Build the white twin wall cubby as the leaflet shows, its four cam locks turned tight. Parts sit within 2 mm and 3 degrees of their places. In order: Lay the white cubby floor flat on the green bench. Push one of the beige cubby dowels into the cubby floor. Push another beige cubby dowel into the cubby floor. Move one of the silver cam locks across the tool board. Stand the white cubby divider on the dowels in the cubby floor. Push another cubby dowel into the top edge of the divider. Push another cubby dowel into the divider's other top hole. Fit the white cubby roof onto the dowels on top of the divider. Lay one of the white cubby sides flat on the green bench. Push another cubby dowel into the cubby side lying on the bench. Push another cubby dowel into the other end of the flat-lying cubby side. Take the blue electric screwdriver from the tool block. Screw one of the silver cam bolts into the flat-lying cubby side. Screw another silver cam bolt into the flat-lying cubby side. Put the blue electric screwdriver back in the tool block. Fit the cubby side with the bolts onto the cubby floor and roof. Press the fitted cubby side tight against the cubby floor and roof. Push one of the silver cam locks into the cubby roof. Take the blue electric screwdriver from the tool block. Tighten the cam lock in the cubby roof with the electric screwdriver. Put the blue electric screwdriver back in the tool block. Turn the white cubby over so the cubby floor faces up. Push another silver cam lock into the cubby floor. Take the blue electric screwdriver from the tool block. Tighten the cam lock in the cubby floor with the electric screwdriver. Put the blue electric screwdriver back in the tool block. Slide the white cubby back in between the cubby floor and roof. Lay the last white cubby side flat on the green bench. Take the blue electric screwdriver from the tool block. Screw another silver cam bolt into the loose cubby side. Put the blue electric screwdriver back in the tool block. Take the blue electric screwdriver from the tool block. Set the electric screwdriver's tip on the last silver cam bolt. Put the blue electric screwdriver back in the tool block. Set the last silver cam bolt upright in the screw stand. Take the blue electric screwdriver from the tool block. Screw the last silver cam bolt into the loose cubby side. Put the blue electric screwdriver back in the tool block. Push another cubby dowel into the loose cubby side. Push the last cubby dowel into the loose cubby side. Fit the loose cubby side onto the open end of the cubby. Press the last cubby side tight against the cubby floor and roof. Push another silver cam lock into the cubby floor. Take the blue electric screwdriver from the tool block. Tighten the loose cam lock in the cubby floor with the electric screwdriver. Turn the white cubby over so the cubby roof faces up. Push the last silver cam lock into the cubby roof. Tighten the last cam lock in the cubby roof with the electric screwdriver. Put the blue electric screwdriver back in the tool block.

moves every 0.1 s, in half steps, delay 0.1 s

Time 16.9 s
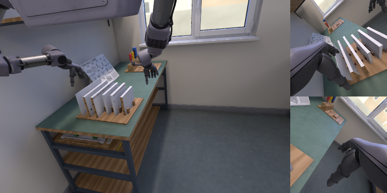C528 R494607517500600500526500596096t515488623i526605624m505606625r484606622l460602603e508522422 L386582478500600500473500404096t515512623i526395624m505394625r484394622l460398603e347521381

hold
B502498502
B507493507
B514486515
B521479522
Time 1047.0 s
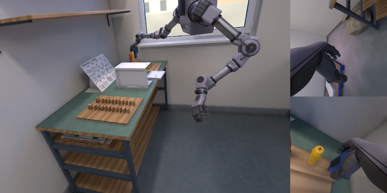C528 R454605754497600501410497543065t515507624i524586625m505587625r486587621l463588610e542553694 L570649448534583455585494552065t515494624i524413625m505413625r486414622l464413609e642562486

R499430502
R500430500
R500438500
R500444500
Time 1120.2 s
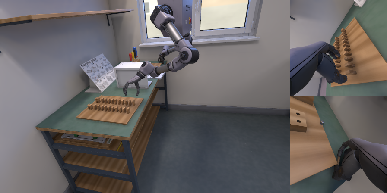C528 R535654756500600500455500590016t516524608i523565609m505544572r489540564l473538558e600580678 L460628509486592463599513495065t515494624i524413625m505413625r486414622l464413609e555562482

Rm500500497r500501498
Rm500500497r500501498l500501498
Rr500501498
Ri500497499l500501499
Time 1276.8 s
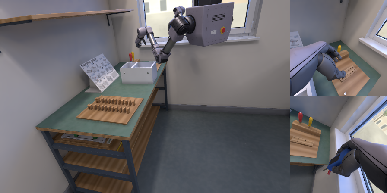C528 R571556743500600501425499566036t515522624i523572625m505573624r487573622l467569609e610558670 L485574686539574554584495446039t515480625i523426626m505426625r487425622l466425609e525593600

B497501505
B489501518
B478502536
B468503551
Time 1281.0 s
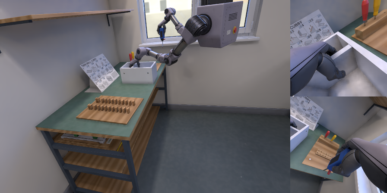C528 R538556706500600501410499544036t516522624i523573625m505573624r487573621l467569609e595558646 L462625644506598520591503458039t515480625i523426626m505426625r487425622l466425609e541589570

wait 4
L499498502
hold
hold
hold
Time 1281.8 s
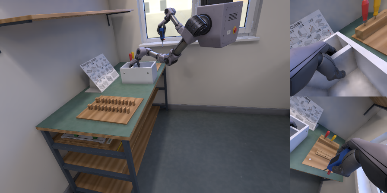C528 R538556706500600501410499544036t516522624i523573625m505573624r487573621l467569609e595558646 L462625644506598520591503458039t515480625i523426626m505426625r487425622l466425609e541589570

Lt500496500i500505500m500504500r500503500l501504500
Lt500495500i499506500m500505500r500505500l501505500
Lt500495500i499507500m500505500l501505500
Lt500495500i499507500m500505500r500505500l501505500
Lt500496500i499507500m500505500r500505500l501505500
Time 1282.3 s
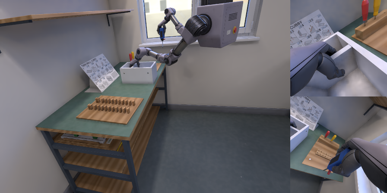C528 R538556706500600501410499544036t516522624i523573625m505573624r487573621l467569609e595558646 L462625644506598520591503458027t515475625i522433626m505432626r487430622l467431609e541589570

Lt500496500i499507500m500505500r500505500l501505500
Lt500495500i499507500m500506500r500505500l501505500
Rt503539485r500494499 Lt500495500i500502499m500506500r500505500l501505500
Lt500495500m500506500r500505500l501505500
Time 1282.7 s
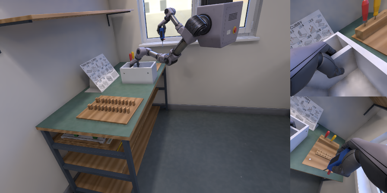C528 R538556706500600501410499544036t515522624i523573625m505573624r487573622l467569609e595558646 L462625644506598520591503458015t515469625i522438627m505439626r488437622l469437609e541589570

Lt500495500m500506500r500505500l501505500
Lt500499499i500503499m500501499r500505500l501505500
Lt501485495i499511497m500504497r501506500l501505500
Lt503471487i499518493m500508495
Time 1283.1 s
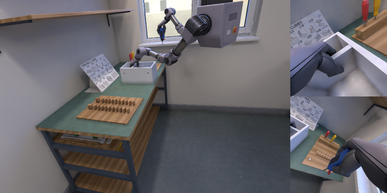C528 R538556706500600501410499544036t515522624i523572625m505573624r487573622l467569609e595558646 L462625644506598520591503458012t515467624i522438625m505440625r488443622l470443609e541589570

Lt505462480i498523490m500512494r500506498
Lt505463481r501507497
hold
hold
Lm500511495
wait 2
L495488485512500496500
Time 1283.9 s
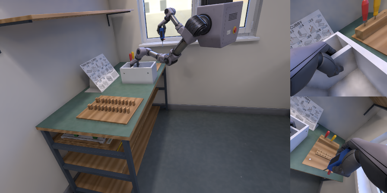C528 R538556706500600501410499544036t515522624i523572625m505573624r487573622l467569609e595558646 L462625644506598520591503458009t515465624i522439625m505441625r488444622l470445609e541589570

L491478468525500493500
L486468460529500493500
L481456462534500492500
L480454466534500492500
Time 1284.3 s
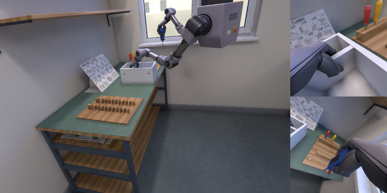C528 R538556706500600501410499544036t515522624i523572625m505573624r487573622l467569609e595558646 L461623638511593535591505459010t515466624i522439625m505442625r489445621l470445609e539596559

L479450461534500492500
L480456459534500492500
L481462457534500492500
L480470459532500491500
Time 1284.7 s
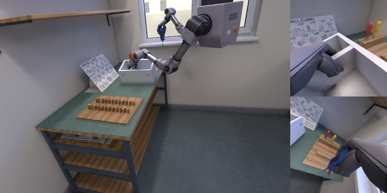C528 R538556706500600501410499544036t515522624i523572625m505573624r487573622l467569609e595558646 L459617630516582556592508461010t515466624i522440625m505442625r489445621l470445609e536601544

L481476457532500491500
L482480456532500491500
Rt505539485 L480482455531500493500
L480488453532500491500
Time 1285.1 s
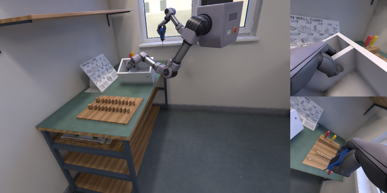C528 R538556706500600501410499544036t515522624i523572625m505573624r487573622l467569609e595558646 L456613622521566572592511463010t515466624i522440625m505442625r489445621l470445609e532603528

L480492453532500491500
L481496451532500491500r500504499
L483502452532500491500
L482506454532500491500
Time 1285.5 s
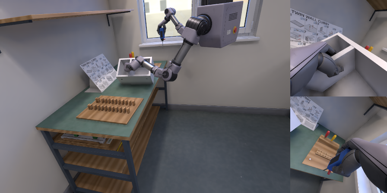C528 R538556706500600501410499544036t515522624i523573625m505573624r487573622l467569609e595558646 L454611613524547585593514466010t515466624i522440625m505442624r489446621l470445609e529601511

L482508456530500491500
L484508470i498521491m500508497
L490506487505498498500
hold
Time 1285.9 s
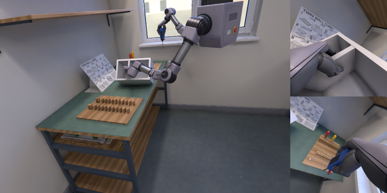C528 R538556706500600501410499544036t515522624i523573625m505573624r487573622l467569609e595558645 L451611605526531591594515468010t516466624i522440625m505442624r489445621l470445609e526599503

hold
hold
hold
hold
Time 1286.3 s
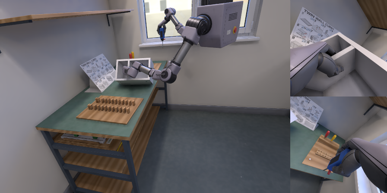C528 R538556706500600501410499544036t515522624i523573625m505573624r487573622l467569609e595558646 L451611606525531592594515469010t516466624i522440625m505442625r489445621l470445609e527599504

Lr500505498
L496506494501500498500
L491514475505500498500
L484522455508500497500
L481528447508500497500
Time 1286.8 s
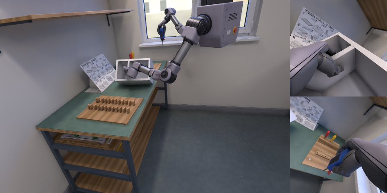C528 R538556707500600501410499544036t515522624i523573625m505573624r487573622l467569609e595558646 L451612603526528593594516469009t516466624i522440625m505442625r489445621l470445609e525596499

L482532449506500496500
L489530463503500497500
L495522474503502499500t505464481m500510495r501508496
L494512478502502501500l500503499
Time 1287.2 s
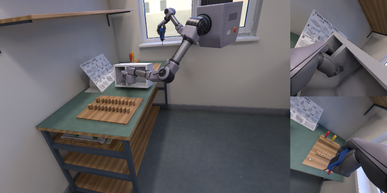C528 R538556706500600501410499544036t515522624i523573625m505573624r487573622l467569609e595558646 L448617593526523594594515470010t514466624i522440625m505441626r488443622l470444610e522593494

L488512476502500501500
L489512474
L490510476500500500500
L493504486
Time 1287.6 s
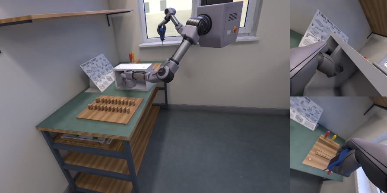C528 R538556706500600501410499544036t515522624i523573625m505573624r487573622l467569609e595558646 L447620588526520594594515470010t514466624i522440625m505442626r488444622l470445609e520591492

hold
hold
Lt506464482i498519492r500506497l499501500
L495506496t503482494i499509497m500504498r500503499
Lt499500500i500501500m500499500r500499500l500500499
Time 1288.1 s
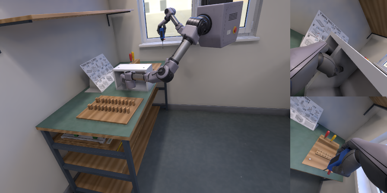C528 R538556707500600501410499544036t515522624i523573625m505573624r487573622l467569609e595558646 L446620588527520594594516470010t514466624i522440625m505442625r488444622l470446609e520591493

Lt499500500i500499500l500499500
Lt499500499m500499500r500499500
Lt500499499i500499500m500499500r500499500l500498501
Lt500500499i500498500m500498500r500498500l500498500
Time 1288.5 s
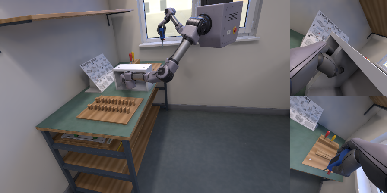C528 R538556706500600501410499544036t515522624i523573625m505573624r487573622l467569609e595558645 L446621587526520594594515470014t514470624i522439625m505441626r488443622l470445609e520591492

Lt500504499i500495500m500494500r499494500l499494500
Lt500507500i501491500m500491500r499488500l498489500
Lt500510500i501489500m500489500r499488500l498490501
Lt501509501i501490500m500490500r499490500l497487500
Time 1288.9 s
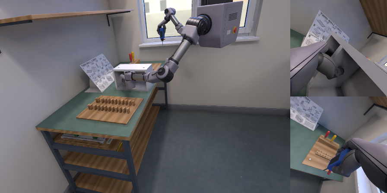C528 R538556706500600501410499544036t515522624i523573625m505573624r487573622l467569609e595558646 L446621587526521594594515470026t514474624i522432625m505434625r488435622l469437609e520591492

Lt501505500i501495500r499493500l498490500
Li500499500
hold
hold
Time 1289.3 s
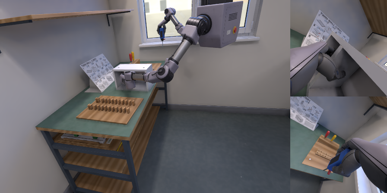C528 R538556706500600501410499544036t515522624i523573625m505573624r487573622l467569609e595558646 L446621587526521594594515470039t515481624i523426625m505426625r487426622l466425609e520591492

hold
L493496475
L487490453
L481486440
L483486441
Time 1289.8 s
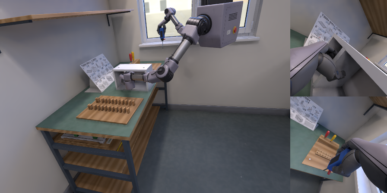C528 R538556706500600501410499544036t515522624i523573625m505573624r487573622l467569609e595558646 L444620581526521594594515470039t515481624i523426625m505426625r487426622l466425609e518587487

L485488448
L488490456
L489492469
L494496482
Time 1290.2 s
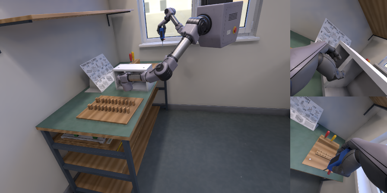C528 R538556706500600501410499544036t515522624i523573625m505573624r487573622l467569609e595558646 L441617570526521594594515470039t515481624i523426625m505426625r487426622l466425609e517582482

hold
hold
hold
hold
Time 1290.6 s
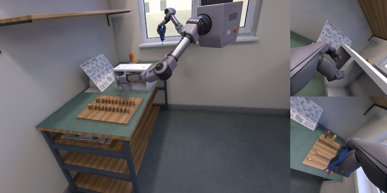C528 R538556706500600501410499544036t515522624i523573625m505573624r487573622l467569609e595558646 L441617568526521594594515470039t515481624i523426625m505426625r487426622l466425609e516581481

hold
Lt500501501i500498501m500501499
Lt500507502i501491502m500510495r500505498l500501500
Lt500518502i502480502m500522480r501520487l503515496
Lt500526499i503475499m500528461r502531468l507533481
Lt500524497i502479497m500520456r502528454l507536459
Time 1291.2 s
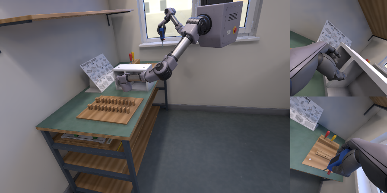C528 R538556706500600501410499544036t515522624i523573625m505573624r487573622l467569609e595558646 L441617568526521594594515470054t515497626i525407628m505448605r488446608l469442604e516581481

Lm500508471r501515462l504521459
Ll501506472
Lm500500496r500501493l499498488
Lr500499495l500499494
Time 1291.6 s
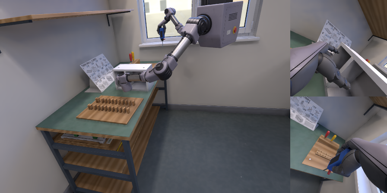C528 R538556706500600501410499544036t515522624i523573625m505573624r487573622l467569609e595558646 L441617568526521594594515470070t515512623i526396625m505456576r489461570l473463563e516581481

Lr500499496l500499497
hold
hold
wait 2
R503494499502500501500 L498498495t500498501i500502501
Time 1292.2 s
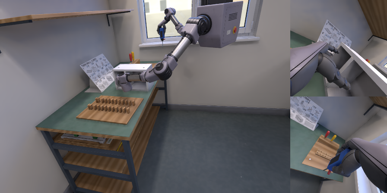C528 R538556706500600501410499544036t515522624i523573625m505573624r487573622l467569609e595558646 L441617568526521594594515470071t515512623i526396625m505456574r489460566l473462560e516581481

R516470492511502511500 L487490462t500491501i499507501
R533444483520502519500 L479482431499502502500t500488501i499510501
R540432477525502523500t506539485i498478494r500493498 L482476439494504508500t500487500i499511500
R539432479526504526500 L491474470491506516500t500489495i499510497
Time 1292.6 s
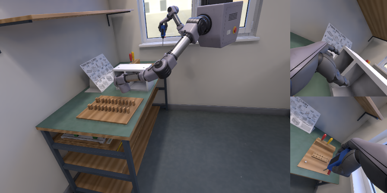C528 R543546704488598513412483544036t516522624i523573625m505573624r487573622l467569609e596563644 L438614558527523593593517469054t515500624i525406626m505456574r489460566l473462560e514575477

R540430482526504526500 L498474499489508521500t500489490i499510492
R541432480525502523500 L502474512487510525500t500489486i499510488
R541432480525502523500 L503472519487510527500t500489488i499510487
R540434482524504525500t503539485i498477493m500490497 L503472523484510528500t500490493i499509491
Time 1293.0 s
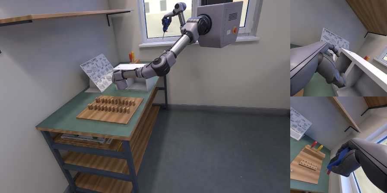C528 R551531700470590532418459540036t517522625i523573626m505573624r487572621l467569609e598568642 L438609559528537589587530461032t515486611i524420614m505456574r489460566l473462560e513571475

R540434482524504525500 L508472527484510528500t500489498i499510496
R539434479525504523500 L509472530484510528500t500493499i499510499
R539434479527502524500 L510472532485510531500i499505500
R538434481526502526500 L510472534485512531500i499504500
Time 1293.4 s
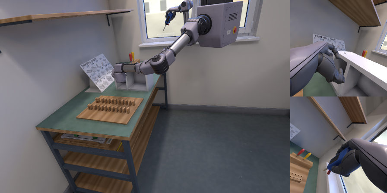C528 R559517697455575549429437532036t517522625i523573625m505573624r487572621l467569609e600571642 L439604565524553581576542450017t515476608i523432610m505456574r489460566l473462560e511567473

R539436484524504525500t502539484 L510474534483512530500i500502500
R538436481525504523500 L510474534483510530500t500499500
R536438480525502523500 L510474534484510528500t500498500
R536438480525502523500 L510474534484512528500t500497499i499505498m500500499r500500499l500500499
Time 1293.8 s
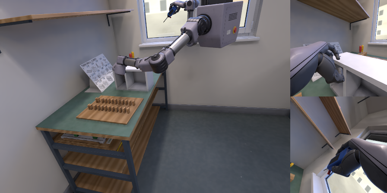C528 R567502693445555562443420521036t516522624i523573625m505573624r487572621l467569609e602572643 L441599571518567572561550438014t516475608i523434610m505456574r489460566l473462560e510566474

R537438483526504526500 L511474535483512530500t500500501i500501500m500501500r500500499l500501500
R537436483526504526500 L511474535483510530500t500499500i500502499l500501500
R537436483526502526500 L511472535485510531500i500498501m500500501r500500501l500500501
R537436483525502523500 L511474535485510531500r500500501
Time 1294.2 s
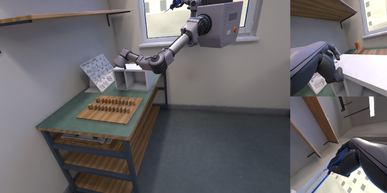C528 R575488690438531572460408505036t516522624i523573625m505573624r487572621l467569609e605573645 L443593578507578562543553427011t516473608i522436609m505457574r489460566l473463560e510569477

R535438484525504523500 L511476535483510530500
R535438484526504526500t502539484 L510476532483510530500i500499500
R535438484526502526500 L510474532483512530500
R535438482526502526500 L512476533484512528500
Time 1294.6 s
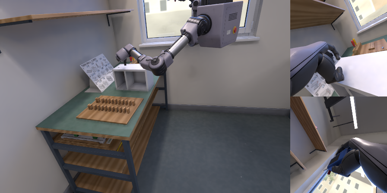C528 R583474686436506577477403489036t516522624i523572625m505573624r487573621l467569609e608573649 L445588585493586551525551418012t516473608i523434610m505456575r489460566l473463560e509575484

R537436483526504526500 L511476535483510530500
R531442487523504523500 L509478532486510529500
R518464492515502515500 L507486520491506518500
R505488498
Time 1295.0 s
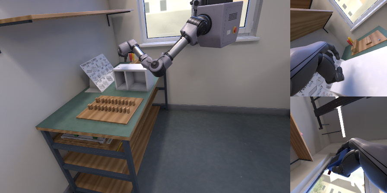C528 R589461683439484577492404474036t515522624i523572625m505573624r487573621l467569609e610572651 L446584591480588543511546412012t516473608i523434610m505456575r489460566l473463560e509580493

L500500500
R500500500
B500500499
B502499492
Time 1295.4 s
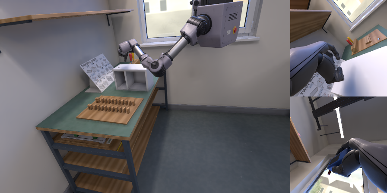C528 R590461683439483577493404473036t515522624i523572625m505573624r487573621l467569609e611572651 L446584591480588543511545412012t516473608i523434610m505456575r489460566l473463560e509580494

B504496479
B506494464
B508492451
L502500501 B510490441
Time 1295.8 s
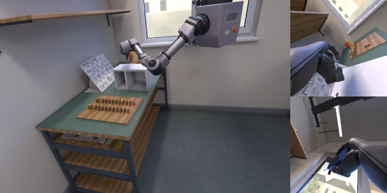C528 R603461689447483583490404474036t515522624i523572625m505573624r487573621l467569609e621572655 L452584611484588545502545411012t516473608i523434610m505456575r489460566l473463560e505580508

B512488432
B513487427
B512487426
B511487429
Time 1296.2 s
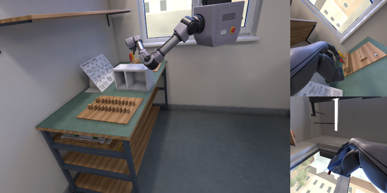C528 R634461697465483592485404477036t515522624i523572625m505573624r487573621l467569609e644572660 L470584653494588547483545413012t516473608i523434610m505456575r489460566l473463560e500580541

B511488433
B510490441
B508492452
B506494465
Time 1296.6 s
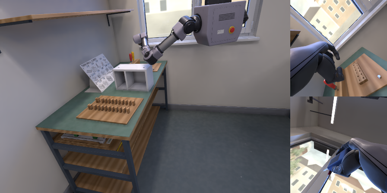C528 R661461699482483597481404480036t515522624i523572625m505573624r487573621l467569609e665572661 L491584685502588547468545417012t516473608i523434610m505456575r489460566l473463560e501580569

B504497480
hold
hold
hold
